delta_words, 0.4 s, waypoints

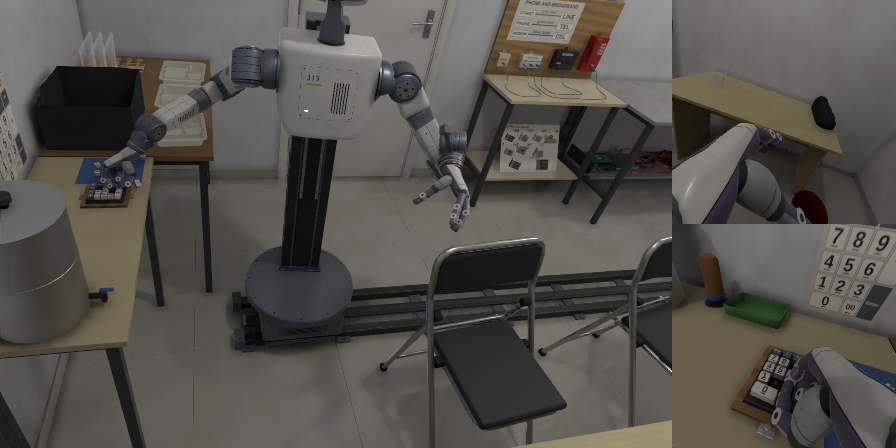R -568 932 1234, 9 88 -47, -97 -2 -23, 0, tips 19 39 103, 20 52 104, 6 43 67, -10 40 59, -21 40 54. L 341 681 951, -60 56 -57, -65 7 76, 96, tips 15 12 123, 21 -106 124, 4 -106 125, -13 -107 122, -28 -104 102. Base. Camera 955, 8 62 78, 99 -13 0

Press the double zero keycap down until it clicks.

R left 4 up 13 away 4 cw 3 open 8t498491503i498513504m500500505r500500506l500500503 L left 2 up 1 near 1 tipaway 0 B500500500
